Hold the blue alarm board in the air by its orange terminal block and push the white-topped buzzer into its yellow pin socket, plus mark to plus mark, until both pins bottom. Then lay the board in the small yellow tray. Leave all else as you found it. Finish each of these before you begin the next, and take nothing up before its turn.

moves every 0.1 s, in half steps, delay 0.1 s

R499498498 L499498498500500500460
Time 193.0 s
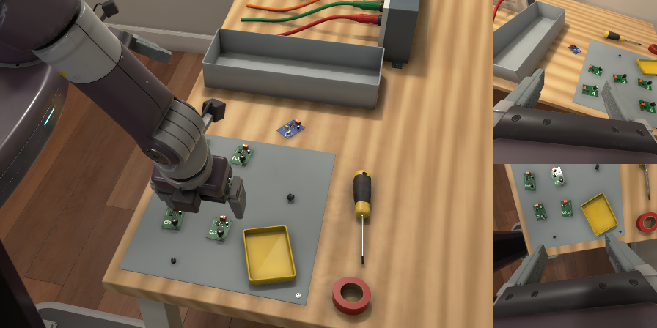C546 R479677398511594532597497475094e431568374 L455689493588546494492502400094e400602528

L501498494502504503460
L506500491505510511460
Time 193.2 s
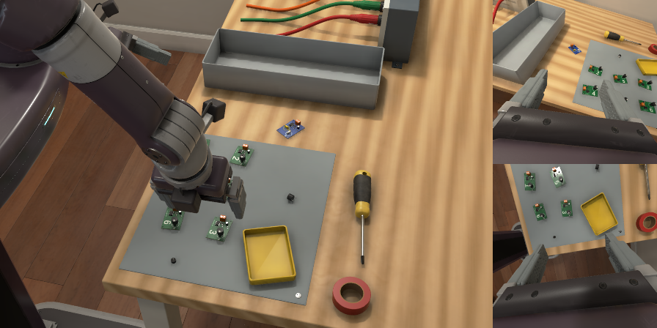C546 R479677398511594531597497475094e431568374 L455689493588546494492502400085e400602528

R499500498 L516502484512522524477
L525504476521534534500
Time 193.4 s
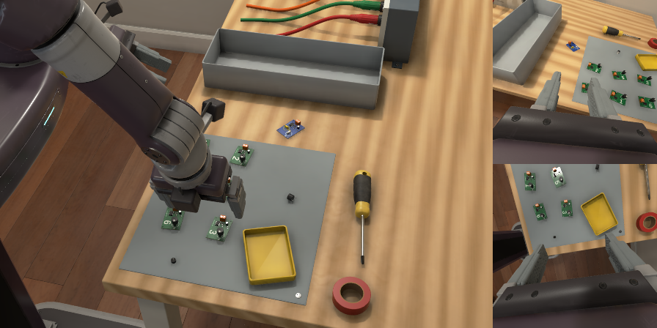C546 R479677398511594531597497475094e431568374 L456689492585552490486504401033e404599528

L530506469529540538500
L532506466531542537500
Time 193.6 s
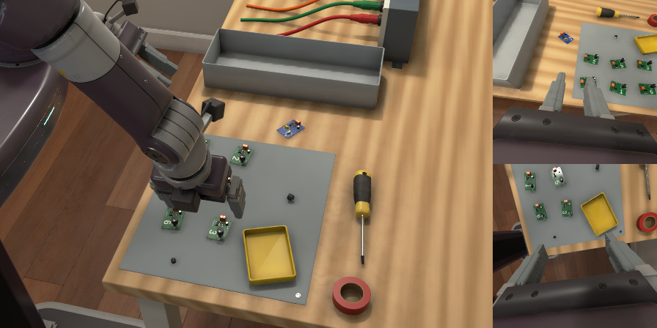C546 R479677398511594531597497475094e431568374 L459690489575564484471510405032e417591524

L534504464534542535500
L534504464537544533500
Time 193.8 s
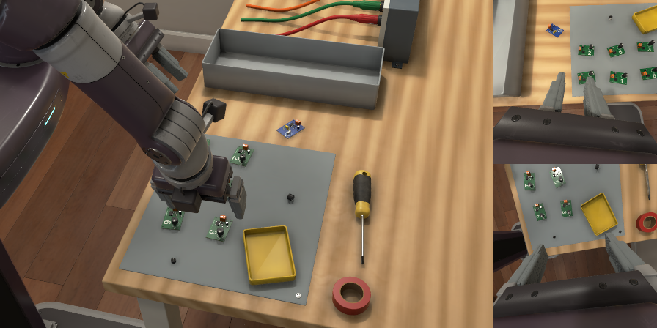C546 R479677398511594531597497475094e431568374 L463691486563576481455516412032e432583516

L537508462539544529500
L542510459540542526500
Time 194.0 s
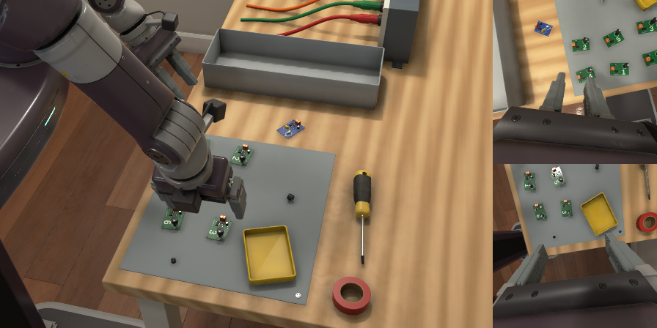C546 R479677398511594531597497475094e431568374 L467692482550585484439521424032e444576503

L549510454540538526500
L555510450536532524500
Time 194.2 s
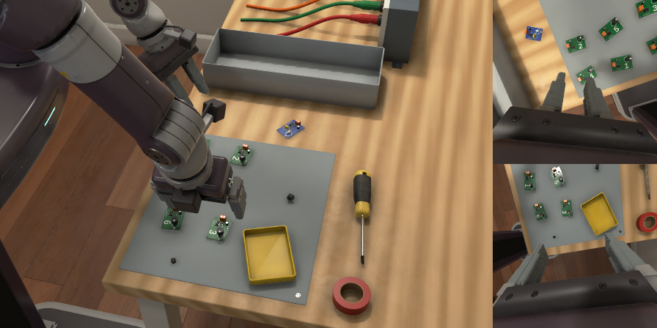C546 R479677398511594531597497475094e431568374 L472693477539591490426525438032e452572489

L558512443525524526500
L558514440514512527500
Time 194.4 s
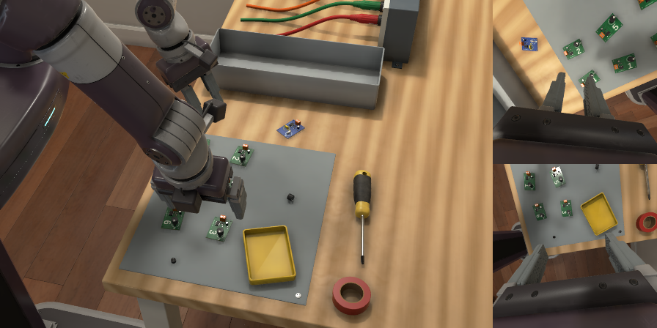C546 R479677398511594531597497475094e431568374 L477694473532595497419526447032e458571475

L561516441503500529500
Re500498500 L563518439497492531500e535532452
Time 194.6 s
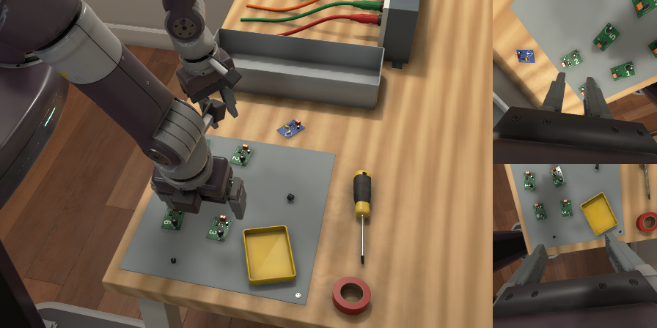C546 R479677398511594531597497475094e431568374 L484696467522598501414520453032e461571465

L564522441492484523500
L563524437485478510500
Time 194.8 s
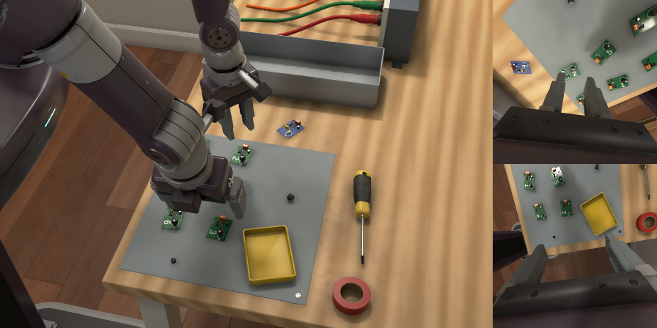C546 R479677398511594531597497475094e431568374 L491698460510599500414509450032e465574460

L564526438480474499500
L565532440479472490500
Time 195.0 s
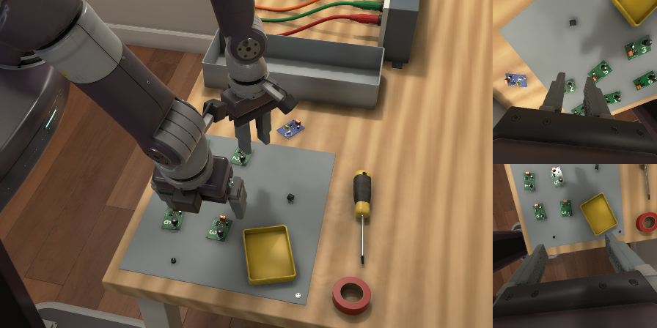C546 R480677398511594531597497475094e431568374 L498701453505600496418502443032e469579457

L564540441481470484500
L562550445485470481500
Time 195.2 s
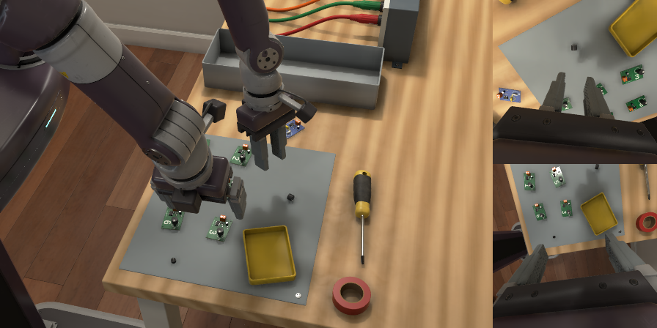C546 R479677398511594531597497475094e431568374 L507706445510599488426499433032e472585455

L546550461490476485500
L528542481494482492500
